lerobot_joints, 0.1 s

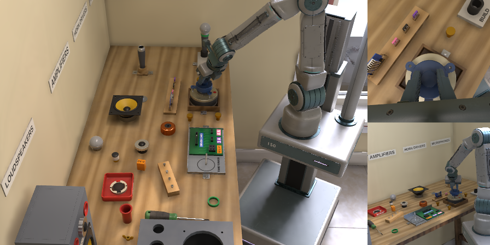R joints 128 3 60 133 -46 33 -97, 133 -400 112, -20 -44 -87, -91 42 0, 26. Torso joints 395. Base. Camera 1470 295 1153, -66 -39 -64, -51 86 0
{"j1.pos": 127.9, "j2.pos": 2.7, "j3.pos": 60.5, "j4.pos": 132.9, "j5.pos": -45.6, "j6.pos": 33.4, "j7.pos": -96.5, "grip.pos": 24, "t1.pos": 395.4, "forward.pos": 0.0, "left.pos": 0.0, "turn_left.pos": 0.0}

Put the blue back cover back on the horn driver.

{"j1.pos": 126.5, "j2.pos": 4.5, "j3.pos": 59.8, "j4.pos": 133.7, "j5.pos": -49.7, "j6.pos": 33.3, "j7.pos": -92.4, "grip.pos": 15, "t1.pos": 395.4, "forward.pos": 0.1, "left.pos": 0.0, "turn_left.pos": 0.0}
